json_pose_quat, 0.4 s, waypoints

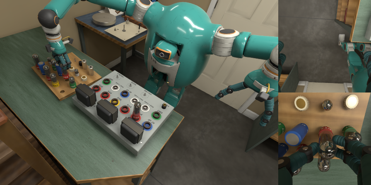R 516 -358 115, 0 0 -100, 0 100 0, 19, tips 0 -16 145, 12 20 146, -12 19 146. L 343 401 273, 0 0 -100, 0 -100 0, 126, tips 0 75 145, 12 -74 147, -12 -74 147. Base. Camera 824 298 650, -59 -35 -73, -61 79 11
{"right": {"position": [0.516, -0.358, 0.115], "rotation": [0.002, 0.000, 1.000, 0.001], "gripper": 0.019, "thumb": [0.000, -0.016, 0.145], "index": [0.012, 0.020, 0.146], "middle": [-0.012, 0.019, 0.146]}, "left": {"position": [0.343, 0.401, 0.273], "rotation": [0.000, 1.000, 0.001, -0.001], "gripper": 0.126, "thumb": [0.000, 0.075, 0.145], "index": [0.012, -0.074, 0.147], "middle": [-0.012, -0.074, 0.147]}, "base": [0.000, 0.000, 0.000]}

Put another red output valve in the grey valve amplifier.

{"right": {"position": [0.517, -0.344, 0.205], "rotation": [0.002, 0.001, 1.000, 0.002], "gripper": 0.004, "thumb": [0.000, 0.010, 0.131], "index": [0.012, -0.002, 0.137], "middle": [-0.012, -0.001, 0.138]}, "left": {"position": [0.343, 0.400, 0.272]}, "base": [0.000, 0.000, -0.001]}
